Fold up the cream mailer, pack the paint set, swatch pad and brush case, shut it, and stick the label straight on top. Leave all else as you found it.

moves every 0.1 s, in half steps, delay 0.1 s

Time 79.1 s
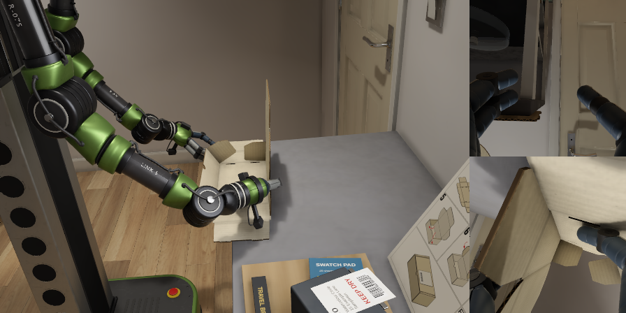C527 R505643490533548582409540513067t500479647i512537646m488589640e408565458 L466660582582557497507495600059t500539645i512463647m488462646e369559574

R490510501i500506502m500496502
hold
hold
hold
hold
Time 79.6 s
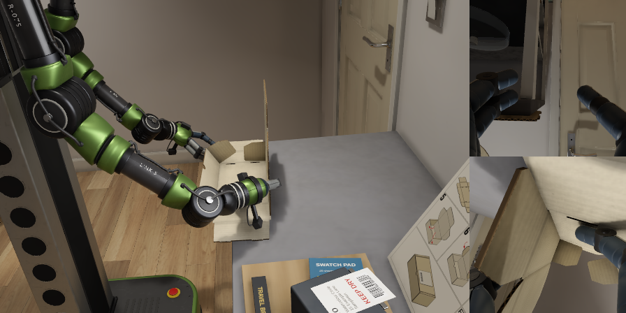C527 R505643490533548582409540513066t500479647i512536647m488587640e408565458 L466660582582557497507495600059t500539645i512463647m488462646e369559574

Lt500493500i500482500m500506500
Li500484500
Li500478498
Li500477495m500503500
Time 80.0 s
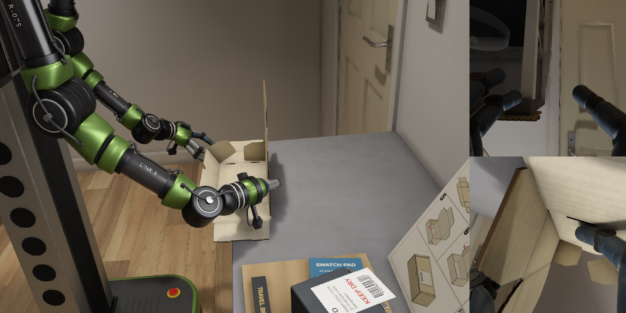C527 R505643490533548582409540513066t500479647i512536647m488587640e408565458 L466660582582557497507495600059t500533645i512448647m488467647e369559574

Li500478494
Li500481494
Li500486495
Li500490497
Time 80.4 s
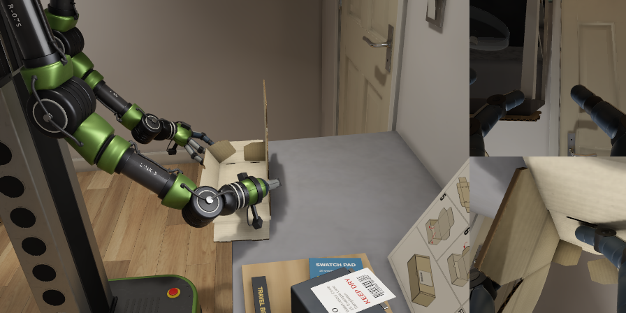C527 R505643490533548582409540513066t500479647i512536647m488587640e408565458 L466660582582557497507495600069t500532645i512423641m488469647e369559574

Li500492497
Li500493498
Li500493497
Li500493497
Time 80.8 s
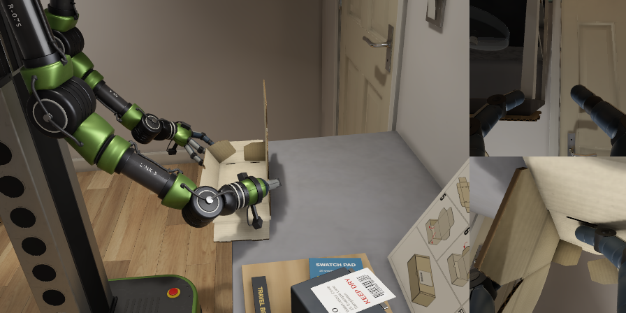C527 R505643490533548582409540513066t500479647i512536647m488587640e408565458 L466660582582557497507495600075t500532645i512412637m488469647e369559574

Li500493497
Li500494497
L510500499i500494496
L524500499i500493495
